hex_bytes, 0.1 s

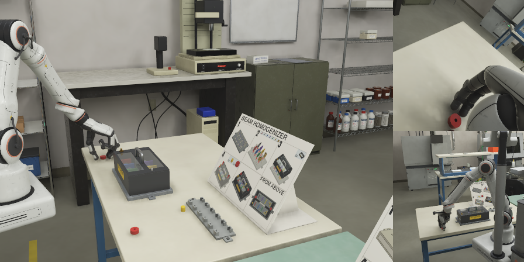R -433 604 1647, 0 100 0, 89 -1 46, 36, tips 20 37 176, 34 95 178, 8 94 177, -14 57 94, -30 55 84. Camera 625, 0 29 96, 100 0 0

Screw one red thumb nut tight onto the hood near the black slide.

800800800800800800C368068227FE8007DD8028007DE7FF800800800800800800
